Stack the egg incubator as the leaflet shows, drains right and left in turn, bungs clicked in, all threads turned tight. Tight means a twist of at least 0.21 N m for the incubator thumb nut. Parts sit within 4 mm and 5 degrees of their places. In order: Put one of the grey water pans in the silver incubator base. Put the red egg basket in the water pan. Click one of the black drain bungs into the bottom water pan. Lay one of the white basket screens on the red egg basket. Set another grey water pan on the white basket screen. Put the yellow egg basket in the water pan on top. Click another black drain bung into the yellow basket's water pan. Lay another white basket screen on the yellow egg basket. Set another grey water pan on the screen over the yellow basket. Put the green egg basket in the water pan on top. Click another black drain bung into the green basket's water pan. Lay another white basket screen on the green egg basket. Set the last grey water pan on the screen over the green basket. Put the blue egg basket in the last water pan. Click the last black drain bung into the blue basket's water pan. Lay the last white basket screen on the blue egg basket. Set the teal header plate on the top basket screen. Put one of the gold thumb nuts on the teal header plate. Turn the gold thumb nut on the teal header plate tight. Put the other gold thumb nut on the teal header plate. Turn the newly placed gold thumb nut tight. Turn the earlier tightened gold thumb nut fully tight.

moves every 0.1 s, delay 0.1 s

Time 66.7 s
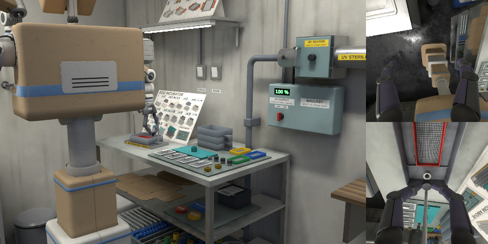C511 R458602707514598487566501575016t500483645i500516646e431503671 L320520628500600501581500558126t500575646i500426647e324442564

R501502495500500500500
hold
R500500494
R500501494
R500503494
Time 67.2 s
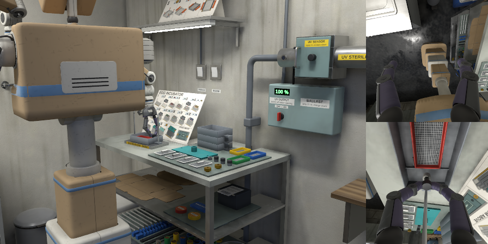C511 R458603707514598487566500575016t500483645i500516646e432504671 L320520628500600501581500558126t500575646i500426647e324442564

R500505494
R500505494
R500505494
R500505494
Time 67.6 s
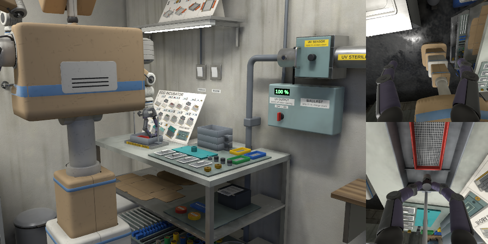C511 R458605707514598487566500575016t500483645i500516646e432505671 L320520628500600501581500558126t500575646i500426647e324442564

R500504494
R500503494
hold
hold
